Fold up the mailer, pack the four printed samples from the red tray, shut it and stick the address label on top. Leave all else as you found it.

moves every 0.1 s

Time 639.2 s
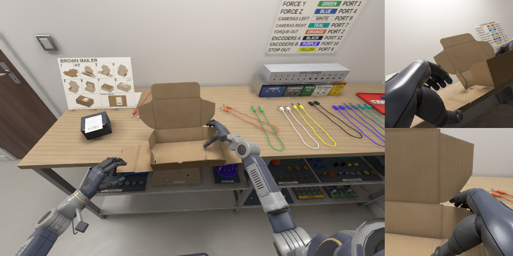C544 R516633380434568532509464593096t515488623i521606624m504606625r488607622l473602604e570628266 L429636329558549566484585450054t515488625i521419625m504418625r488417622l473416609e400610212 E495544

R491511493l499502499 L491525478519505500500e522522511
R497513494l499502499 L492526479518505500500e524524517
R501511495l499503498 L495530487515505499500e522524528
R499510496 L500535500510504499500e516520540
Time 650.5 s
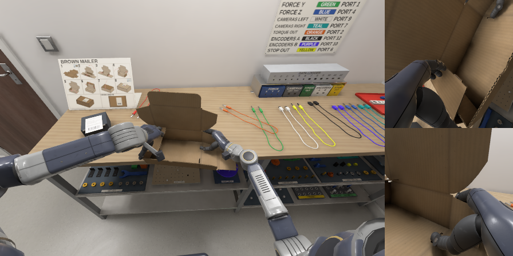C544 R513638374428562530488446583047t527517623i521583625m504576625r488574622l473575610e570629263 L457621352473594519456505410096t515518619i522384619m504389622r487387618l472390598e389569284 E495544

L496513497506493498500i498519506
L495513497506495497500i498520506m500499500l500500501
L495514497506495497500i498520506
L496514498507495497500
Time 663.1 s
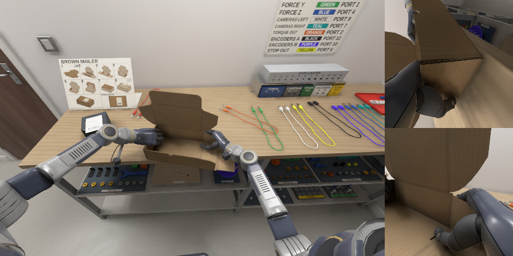C544 R513639375428562531488445583031t525527623i520575625m504572625r488568621l472570610e570629264 L453638376507571570401498512016t513462623i521432625m504430625r488435621l472432609e390585280 E495544

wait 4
Lt502496499
Lt502496499
Lt502496499
Lt502496499
Lt502496499
Lt502496499
Lt502496499
Lt502496499
Lt502496499
Lt502496499
Lt502496499
Lt502496499
Lt502496499
Lt502496499
Lt503492498i500502500m500501500r500501500
L499514500t503485496i500505499m500503500
L499511500t504481493i500507498m500504499r500502499
L500509499r500501500
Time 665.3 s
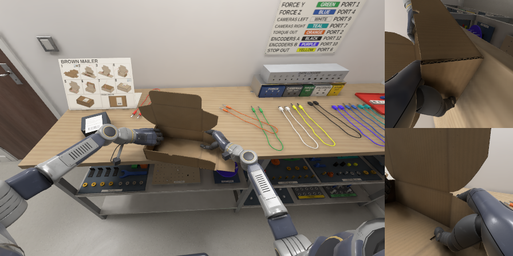C544 R514639375428562531488445583031t525527623i520575625m504572625r488568621l472570610e570629264 L453638376507571570401498511011t513460623i521436624m504432625r488436621l472432609e390585279 E495544

L500508496505500499500t503482493i500504499m500503499r500502500l500501500
L501508491505498499500i500502500
L501508485505497499500r500501500
L502508480504496499500i500503499r500502499l500501500
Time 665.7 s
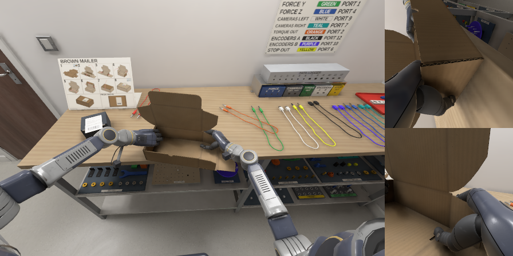C544 R513639374428562531488445583031t526527623i521575625m504572625r488568621l472570610e570629263 L452638374503570571400497507006t514458623i521438624m504435623r488436622l472433609e388583276 E495544

L504508478504494499500t503483493i500504499m500501500l500502500e489496484
L505508478504494499500e489490488
L506508479504495499500
L508508480504495500500e495472503
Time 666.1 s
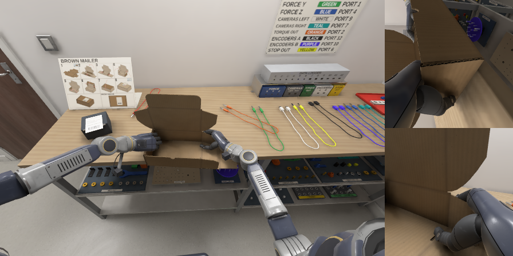C544 R513639374428562530488445583031t526527623i521574625m504572625r488568621l472570610e571629263 L451638368495571571400497496006t514458623i521438624m504436623r487436621l472434609e384574274 E495544

L509509481504496500500e506443522
L507508485504498499500e510452522
Le505482510
hold
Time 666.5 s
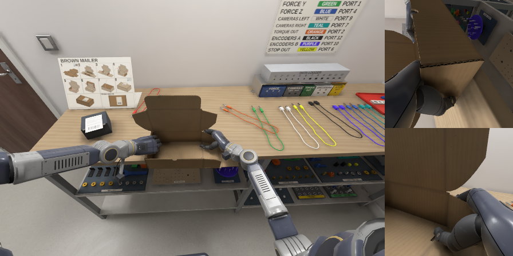C544 R513639374428562530488445583031t526527623i521574625m504572625r488568621l472570610e571629263 L452637363490570570401497489006t513459624i521439624m504436623r488437621l472435609e386556281 E495544

hold
R500503500t491489502 L506507499504504500500t503484494
R501499500t491484502i500505501m500506501r500506502l500505500 L503504504504506500500t501493498i500501500
R501498500t491474503i500516502m500520502r500517502l499519499 L500501507504506500500t500499500i500499500r500499500e496558476
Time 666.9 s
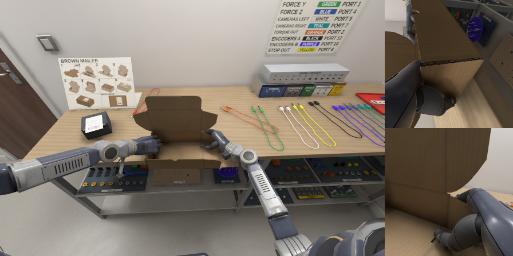C544 R513639374428563531487445583032t524526623i521574625m504572625r488568621l472570610e571629263 L453638364492571570400498491007t513460624i521440623m504436623r488438621l472435609e383569275 E495544

R501499502t492467501i500528500m500526502r500529501l500527496 L499498508502505500500t499501500i500497500m500498500r500497500l500498500e501535487
R502501502t493468499i500526498m500523500r500525500l499524494 L500489504494503499500t499503499i500497500m500496500r500496500l500496500
R501503500t490465494m500516498r500518498l501516493 L501478497487502499500t499504499i500496500m500495500r500495500l500495500
R501503498t487463490r500512498l500508496 L502470492482501499500t500517500i500488501m500489501r500489501l500490500
